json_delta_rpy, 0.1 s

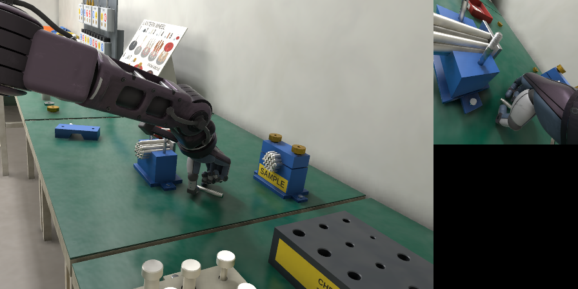R 578 -351 -2, 0 0 -100, 90 43 0, 9, tips 14 24 91, 15 54 91, 5 36 62, -8 34 55, -18 33 50. Base. Camera 201 -871 312, 58 75 -32, 81 -58 11

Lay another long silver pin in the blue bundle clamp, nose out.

{"arm": {"grip": 0.02, "thumb": {"thumb_x": 0.5, "thumb_y": 2.5, "thumb_z": 0.0}, "index": {"index_x": 0.6, "index_y": -2.5, "index_z": 0.4}}}
